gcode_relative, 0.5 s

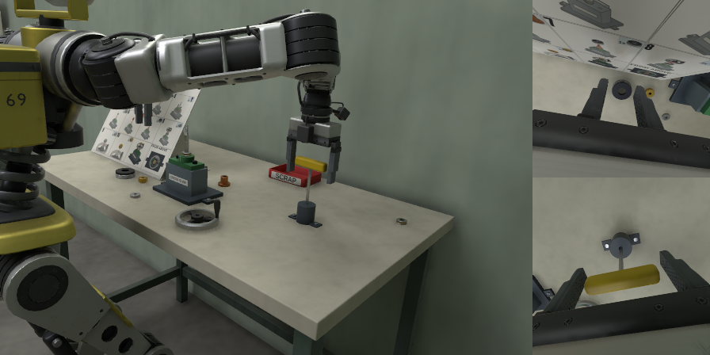R 461 -321 126, 2 1 -100, 1 -100 -1, 104. L 390 260 159, 0 0 -100, 0 -100 0, 38. Base. Camera -297 -838 388, 72 62 -30, 66 -74 6

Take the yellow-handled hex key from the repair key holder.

T1 G91 G1 X-0.2 Y-0.3 Z7.8 A0.0 B0.0 C0.0 S73.1
